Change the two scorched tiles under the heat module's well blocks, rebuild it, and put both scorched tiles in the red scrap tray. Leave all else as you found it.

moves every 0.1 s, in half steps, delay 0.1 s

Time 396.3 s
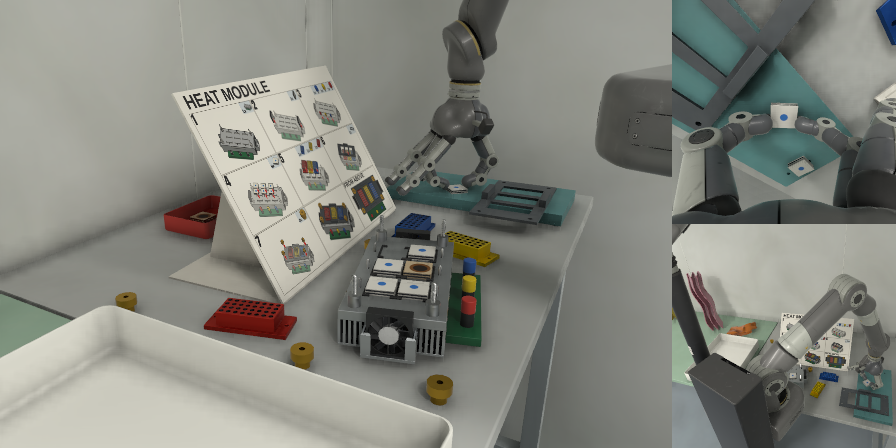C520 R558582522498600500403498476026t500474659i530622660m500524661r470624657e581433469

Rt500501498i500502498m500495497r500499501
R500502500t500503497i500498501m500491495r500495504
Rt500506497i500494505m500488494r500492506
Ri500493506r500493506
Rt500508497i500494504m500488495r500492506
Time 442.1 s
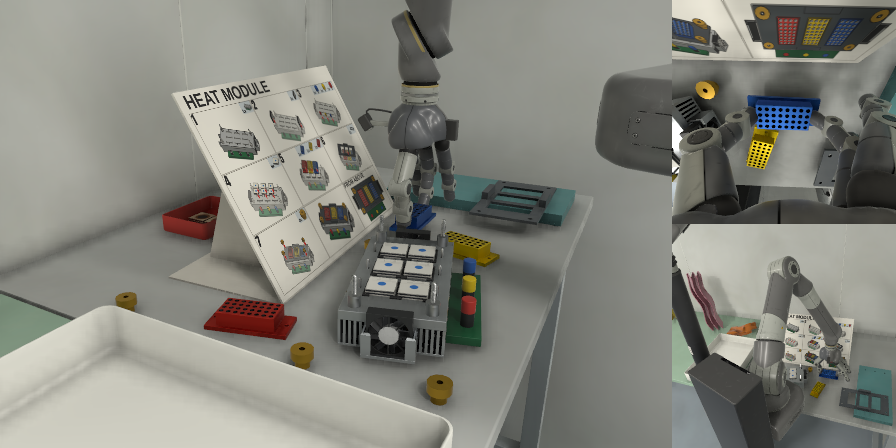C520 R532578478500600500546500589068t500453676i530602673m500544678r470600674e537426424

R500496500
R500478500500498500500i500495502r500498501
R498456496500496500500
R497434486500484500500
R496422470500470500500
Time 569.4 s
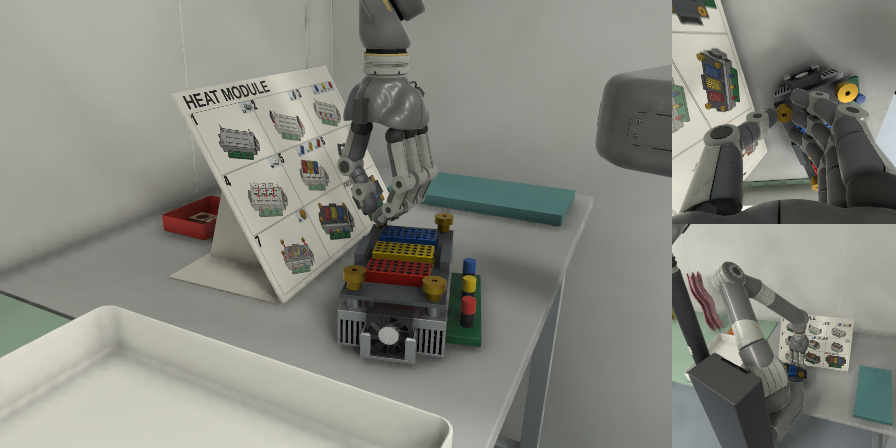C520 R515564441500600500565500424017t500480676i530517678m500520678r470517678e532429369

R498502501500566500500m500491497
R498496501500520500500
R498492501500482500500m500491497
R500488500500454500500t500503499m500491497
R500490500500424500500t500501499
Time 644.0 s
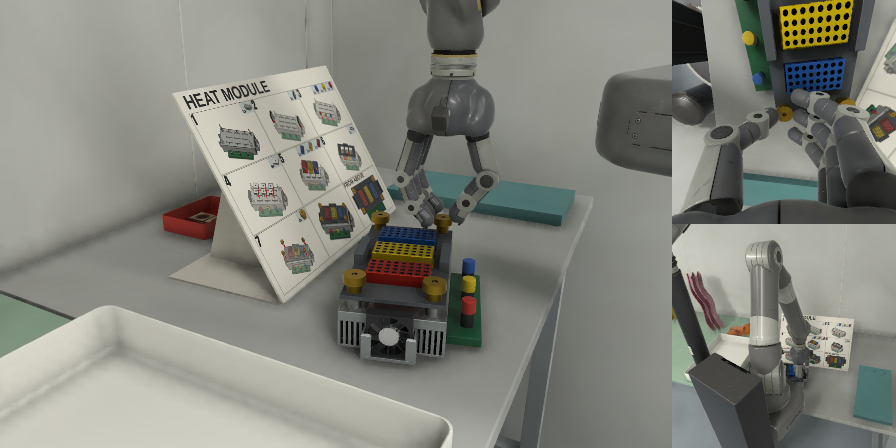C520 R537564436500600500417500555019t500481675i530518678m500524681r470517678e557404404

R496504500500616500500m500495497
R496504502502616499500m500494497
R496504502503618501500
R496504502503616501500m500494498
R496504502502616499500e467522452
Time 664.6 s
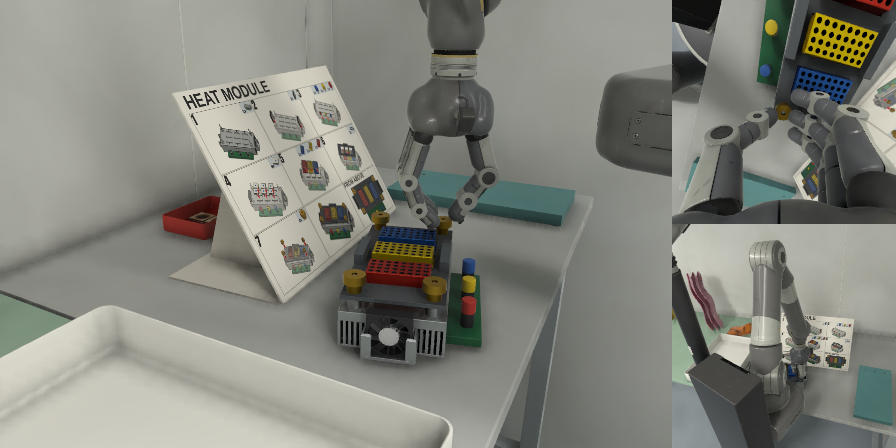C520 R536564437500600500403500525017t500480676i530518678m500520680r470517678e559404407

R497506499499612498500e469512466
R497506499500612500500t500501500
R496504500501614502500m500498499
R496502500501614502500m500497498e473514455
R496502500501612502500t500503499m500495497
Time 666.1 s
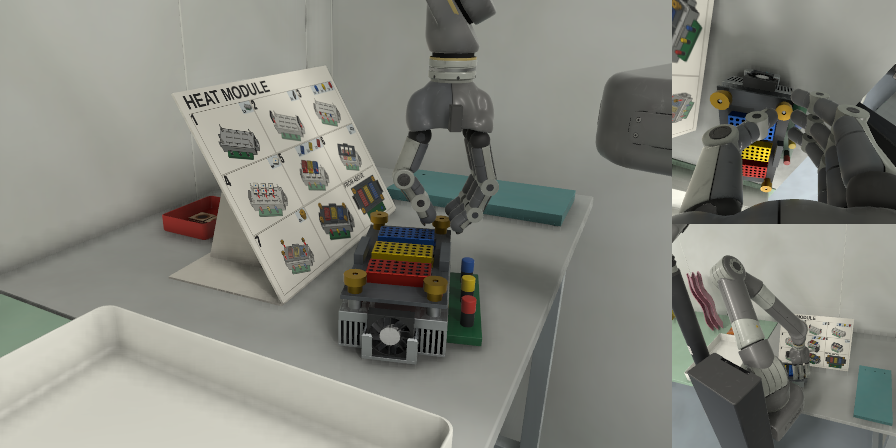C520 R536565436500600500597500474017t500479676i530518678m500519678r470517678e538421371

R501502502501598502500m500492498
R500498500500558500500
R502496504t500506499
R502490504m500493498
R503488501
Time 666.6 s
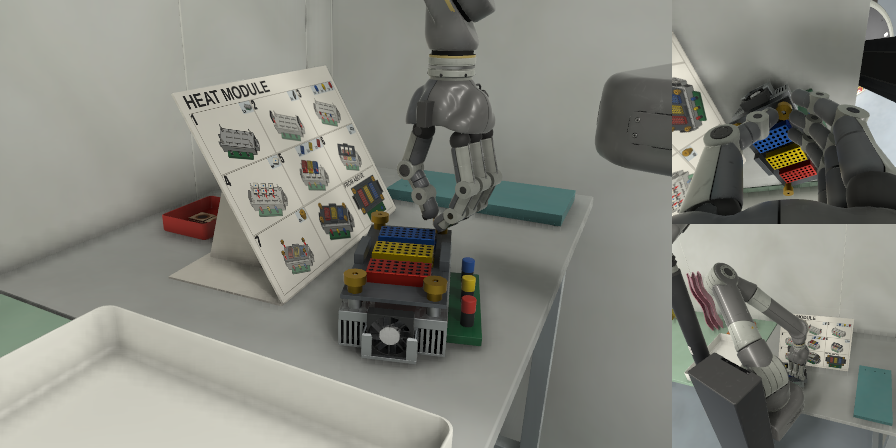C520 R536563436500600500575500434009t500483675i530518678m500515677r470517678e536426365

R500492500t500501500m500497499
Rt500497500m500501500
Rt500496501m500505501
hold
R500494500t500493500i500505500m500509501r500505500
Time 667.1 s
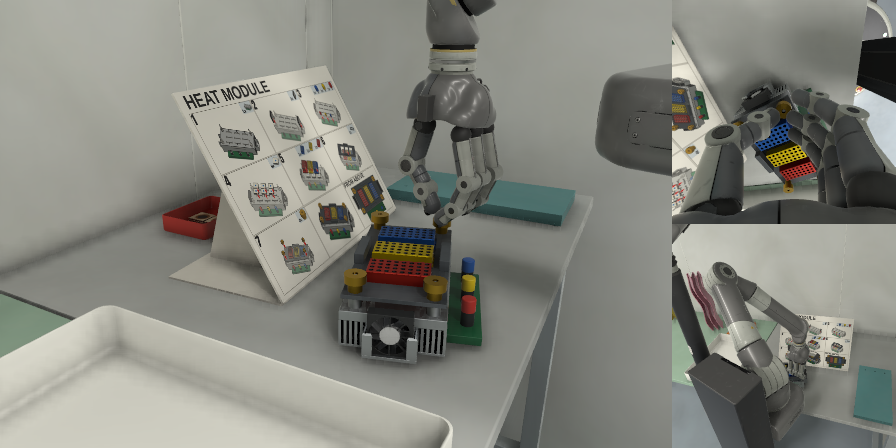C520 R536562436500600500575500434011t500481676i530518678m500515677r470517678e537425365

R500476500t500485500i500513500m500516501r500514500
R500452500t500478500i500521500m500522501r500521500
R499428498t500474500i500525500m500525500r500525500
R499414498500498500500t500472500i500528500m500527500r500527500e562462464
R495406498500496500500t500471500i500528500m500528500r500528500
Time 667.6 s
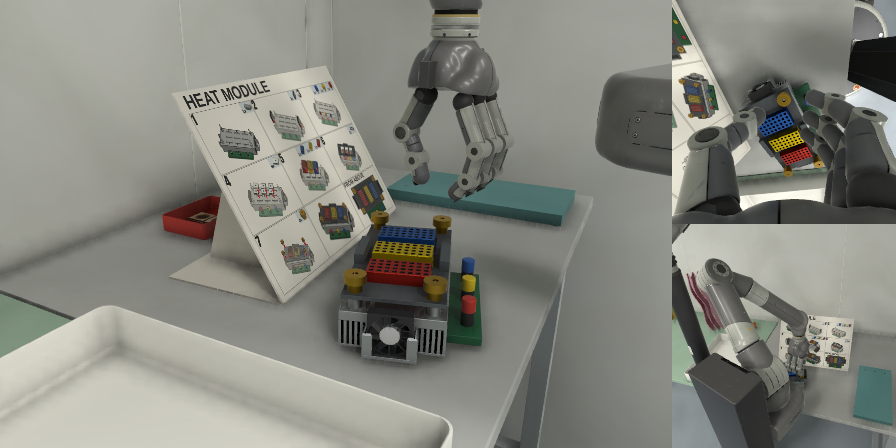C520 R536547436500600500575500434066t500455676i530544678m500544678r470544678e548417360

R488406495500492500500t500472500i500528500m500529500r500529500
R476416488499480498500t500470500i500523500m500524500r500523500
R464438482499472498500t500469499i500525500m500525500r500525500
R460474482499472498500t500480500i500515500m500515500r500515500
R467500483499476498500i500510500m500510500r500510500
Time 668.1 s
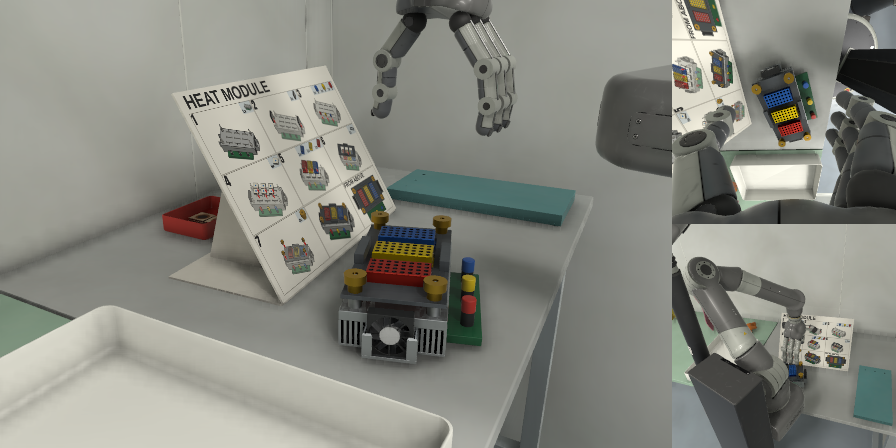C520 R529529433500600500586500449149t500412677i530584679m500584679r470584679e562411353

R482506491500488500500t500494499i500506499m500506499r500506499
Rt500496499r500505499
hold
Rt500499500
Ri500501500
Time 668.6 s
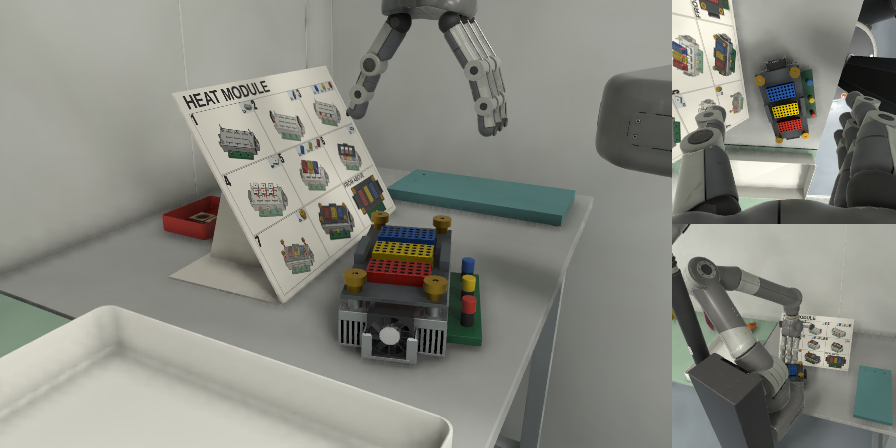C520 R527529431500600500589500454152t500407676i530590678m500590678r470590678e561411353

hold
hold
hold
hold
hold
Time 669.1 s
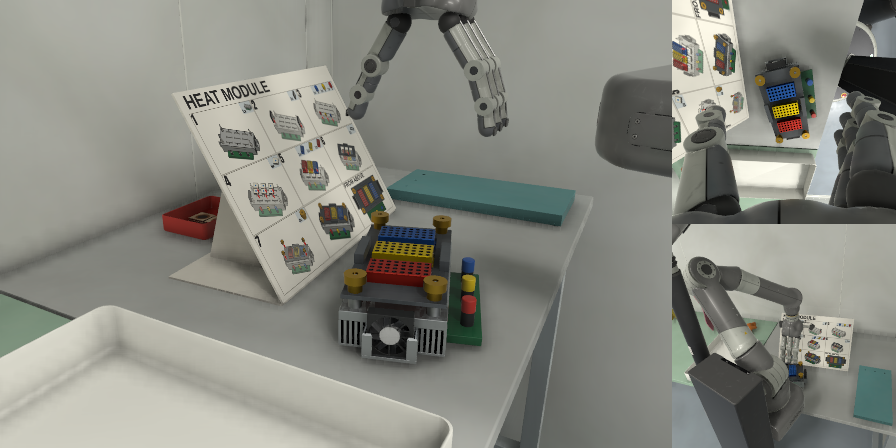C520 R527529431500600500589500454152t500407676i530591678m500590678r470590678e561411353

hold
hold
hold
hold
hold
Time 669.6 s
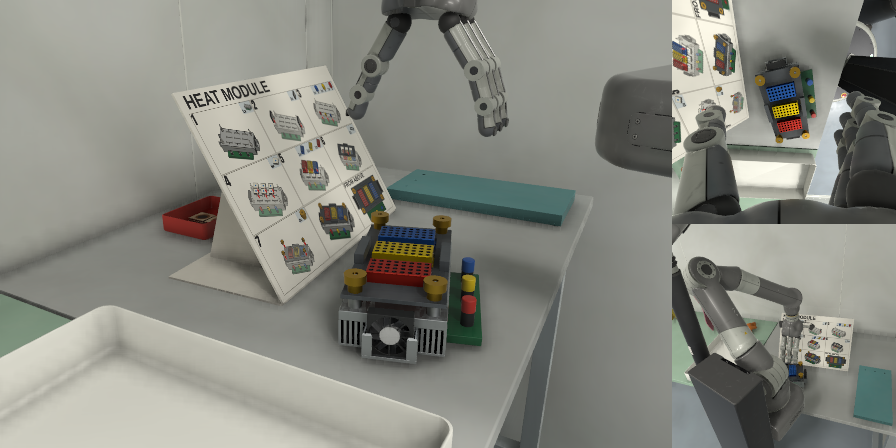C520 R527529431500600500589500454152t500407676i530591678m500590678r470590678e561411353

done
